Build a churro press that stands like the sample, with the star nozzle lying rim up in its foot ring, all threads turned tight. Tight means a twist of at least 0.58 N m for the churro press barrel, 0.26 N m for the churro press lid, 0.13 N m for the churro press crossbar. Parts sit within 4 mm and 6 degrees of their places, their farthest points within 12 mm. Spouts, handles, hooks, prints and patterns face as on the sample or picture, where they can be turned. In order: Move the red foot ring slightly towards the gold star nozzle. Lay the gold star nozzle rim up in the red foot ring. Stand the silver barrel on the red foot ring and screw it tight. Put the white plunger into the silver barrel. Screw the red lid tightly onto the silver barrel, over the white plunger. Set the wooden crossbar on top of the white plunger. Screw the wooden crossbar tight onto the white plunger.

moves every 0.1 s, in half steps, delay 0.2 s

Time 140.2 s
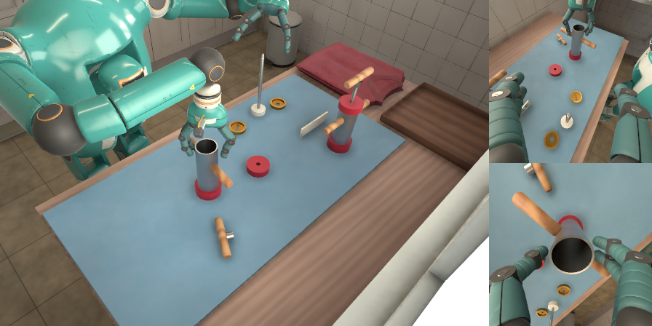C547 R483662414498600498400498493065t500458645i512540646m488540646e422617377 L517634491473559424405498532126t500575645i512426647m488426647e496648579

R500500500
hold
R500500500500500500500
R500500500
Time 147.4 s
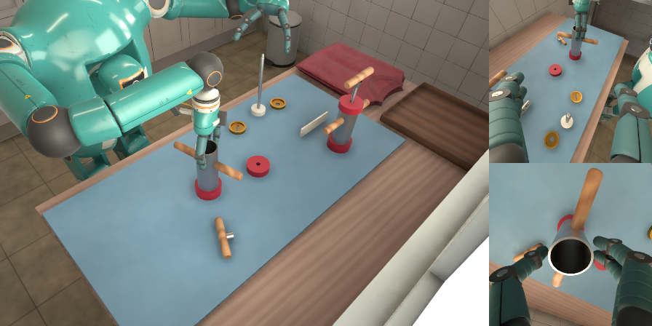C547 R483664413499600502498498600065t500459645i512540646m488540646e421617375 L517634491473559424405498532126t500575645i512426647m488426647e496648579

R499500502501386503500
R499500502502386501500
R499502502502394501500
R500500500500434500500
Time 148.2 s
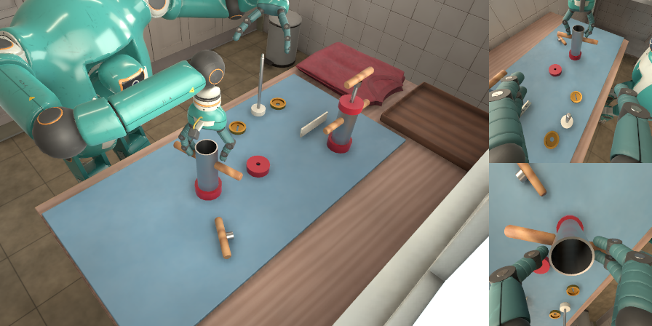C547 R483664414498600499404498529065t500459645i512540646m488540646e422618377 L517634491473559424405498532126t500575645i512426647m488426647e496648579

Rt500512500i500488500m500488500
Rt500512500i500488500m500488500
Ri500488500m500489500
Rt500511498i500492499m500492499
Rt500525492i500483495m500483495
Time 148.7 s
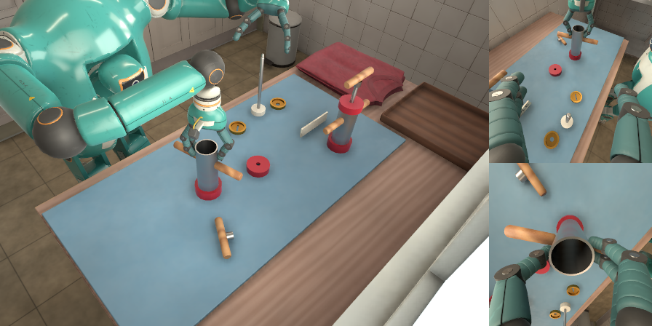C547 R483664414498600499404498529049t500466646i512532647m488532647e422618377 L517634491473559424405498532126t500575645i512426647m488426647e496648579

Rt500535486i500475492m500475492
Ri500475492
R500504500500506500500t500535486i500473491m500473491
R500512500500520500500
R500514500500546500500e498502499
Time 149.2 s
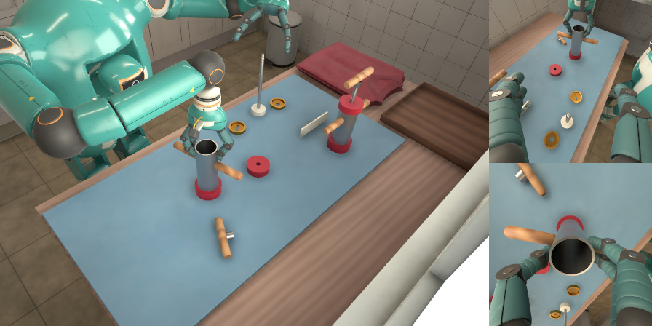C547 R484664414498600499405498531046t500468645i512532647m488531647e422618377 L517634491473559424405498532126t500575645i512426647m488426647e496648579

R500514500498582499500e499500497
R501514498498604499500e497502497
R499514497498610499500e496506494
R498514499498612499500e494504493
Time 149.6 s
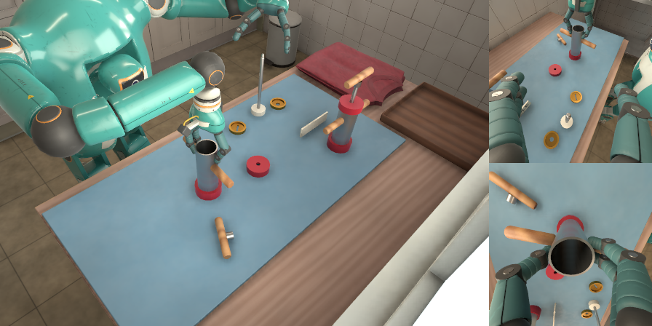C547 R484664413498600501434498575046t500468645i512532646m488531646e422617376 L517634491473559424405498532126t500575645i512426647m488426647e496648579

R498514499498612499500e494504493
R498514499498612499500e493504495
R498514499498612499500e493504495
R498514499498614499500e493504495
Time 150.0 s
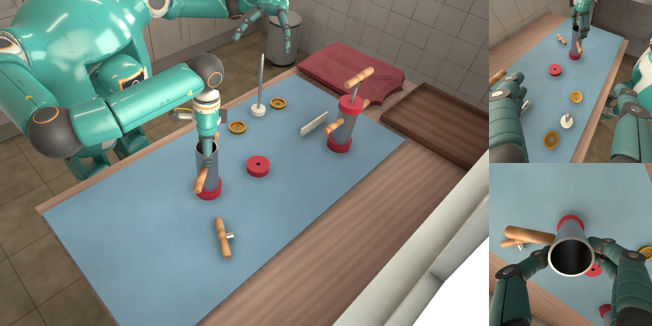C547 R483664413499600502512498599046t500468645i512531646m488530646e421617375 L517634491473559424405498532126t500575645i512426647m488426647e496648579

R497514501498612499500e496502494
R497514501498612499500e495500496
R499514502498612499500e497502497
R499514502498612499500e498500499
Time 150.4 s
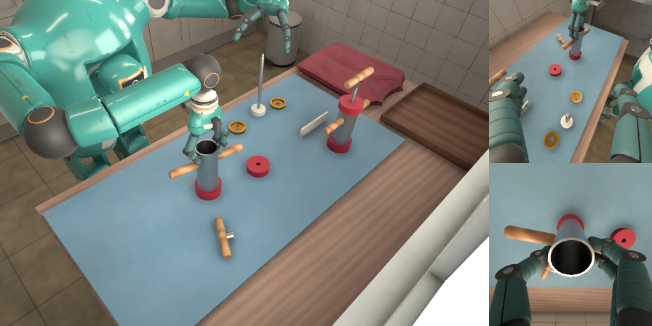C547 R483664413501600503582497557046t500468645i512531646m488530646e419616374 L517634491473559424405498532126t500575645i512426647m488426647e496648579

R499514502498612499500e498500499
R499514502500612500500
R499514502500612500500
R501514503498612499500
